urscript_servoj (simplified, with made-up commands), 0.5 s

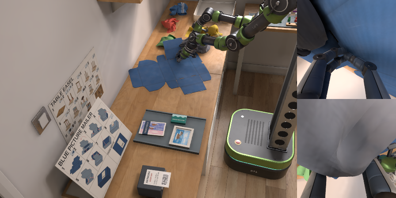R joints 7 7 89 -4 -59 -118, 603 -223 66, 28 48 -83, -56 78 26, 2, tips 0 -13 145, 12 7 147, -12 5 147. L joints -32 29 46 -34 -63 -27, 667 -81 18, 59 -38 -72, 3 90 -44, 0, tips 0 2 143, 12 -8 143, -12 -3 146. Torso joints 683. Base. Camera 186 1494 1221, 31 -65 -70, -93 -35 -10
right: servoj([0.1294, 0.1149, 1.5460, -0.0725, -1.0319, -2.0520])
right: rq_move(251)
right: set_thumb([0.000, -0.013, 0.145])
right: set_index([0.012, 0.007, 0.147])
right: set_middle([-0.012, 0.005, 0.147])
left: servoj([-0.5561, 0.5077, 0.7977, -0.5877, -1.0977, -0.4715])
left: rq_move(255)
left: set_thumb([0.000, 0.002, 0.143])
left: set_index([0.012, -0.008, 0.143])
left: set_middle([-0.012, -0.003, 0.146])
set_torso([0.683])
set_base([0.000, 0.000, 0.0000])

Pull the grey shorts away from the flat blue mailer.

right: servoj([0.1511, 0.1412, 1.5665, -0.0623, -1.0888, -2.0801])
right: rq_move(255)
right: set_thumb([0.000, 0.009, 0.133])
right: set_index([0.012, -0.012, 0.138])
right: set_middle([-0.012, -0.013, 0.138])
left: servoj([-0.5606, 0.5490, 0.6616, -0.6308, -1.0495, -0.4140])
left: set_thumb([0.000, 0.004, 0.144])
left: set_index([0.012, -0.003, 0.145])
left: set_middle([-0.012, -0.004, 0.146])
set_torso([0.681])
set_base([0.000, 0.000, -0.0001])
